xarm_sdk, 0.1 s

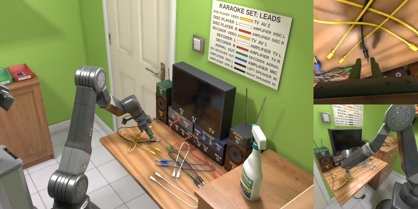R 629 70 849, 31 -31 -90, 70 71 0, 23. Base. Camera -393 -850 1822, 66 57 -49, 65 -76 -1
arm.set_servo_cartesian([629.1, 70.0, 849.4, -179.8, 26.0, 135.7])
arm.set_gripper_position(175)
base.move(0.0, 0.0, 0.0)

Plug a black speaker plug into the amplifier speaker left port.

arm.set_servo_cartesian([634.6, 65.7, 826.0, -180.0, 25.9, 140.1])
base.move(-0.1, 0.0, 0.0)
